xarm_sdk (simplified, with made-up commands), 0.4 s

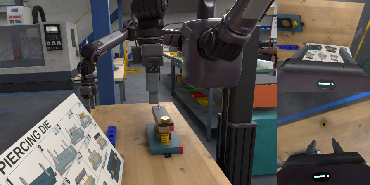R 593 -104 95, -1 0 -100, -17 -99 0, 54. L 338 408 296, 0 -1 -100, 3 100 -1, 110. Base. Camera 395 928 431, -5 -97 -25, -100 6 -4
right.set_servo_cartesian([592.7, -104.1, 95.4, -179.8, 0.5, -9.8])
right.set_gripper_position(421)
left.set_servo_cartesian([337.5, 407.7, 296.0, -179.7, 0.2, 178.0])
left.set_gripper_position(850)
base.move(0.0, 0.0, 0.0)

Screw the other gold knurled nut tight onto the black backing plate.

right.set_servo_cartesian([630.0, -118.9, 44.6, -180.0, -0.1, 13.7])
left.set_servo_cartesian([337.7, 407.6, 296.5, -179.6, 0.3, 178.0])
base.move(0.0, -0.1, 0.0)
